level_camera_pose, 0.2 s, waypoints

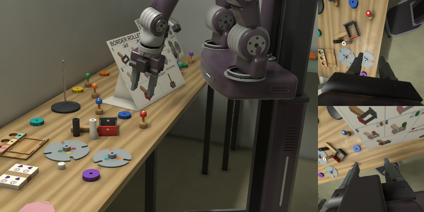R -18 417 1614, -21 98 -2, 52 13 85, 74. L -40 435 1263, -14 97 18, 90 20 -39, 46. Base. Camera 643, 1 36 93, 100 -2 0
R496604654479598498552513585074 L490609566486597518590520461046 B500500500

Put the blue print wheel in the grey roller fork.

R492611649478598499541511590071 L486612569485598515585520451043
